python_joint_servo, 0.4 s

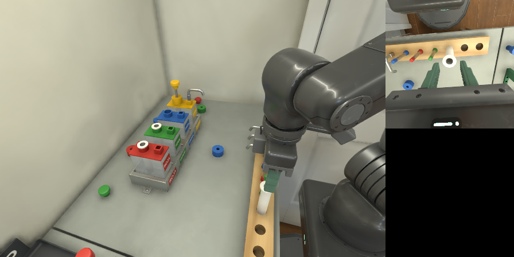R joints -32 -2 117 0 65 31, 296 68 162, 0 0 -100, -1 100 0, 41. Torso joints 454. Base. Camera 342 376 516, 29 -74 -61, -95 -32 -7
arm.servo_j([-0.551, -0.043, 2.048, -0.004, 1.140, 0.543])
arm.gripper.move(0.041)
torso.move(0.454)
base.move(0.000, 0.000, 0.000)

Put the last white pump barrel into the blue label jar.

arm.servo_j([-0.544, 0.005, 2.096, -0.004, 1.044, 0.537])
